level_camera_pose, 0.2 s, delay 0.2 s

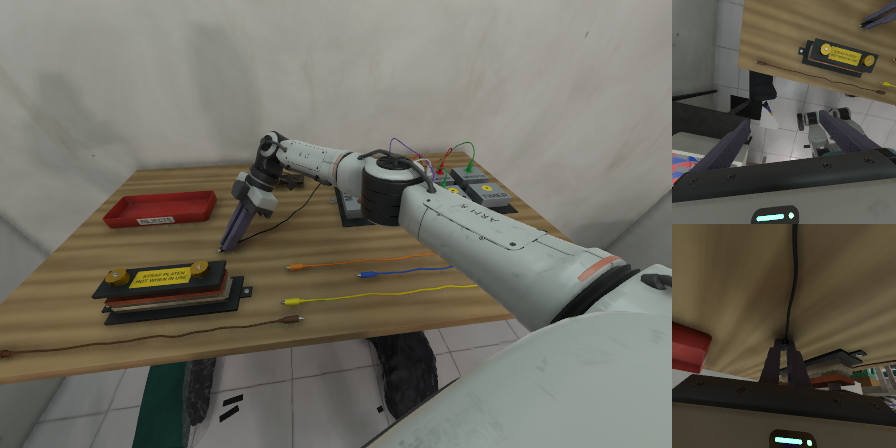R -264 421 404, -53 76 -38, 58 0 -81, 12. L -449 152 60, 0 100 0, 88 0 48, 128. Base. Head -29 42. Camera 439, 0 66 75, 100 0 0
R434605351447576462558500419012 L388538265500600500588500548128 B500500500 E500500

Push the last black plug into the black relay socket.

R441590355453582467561504421000
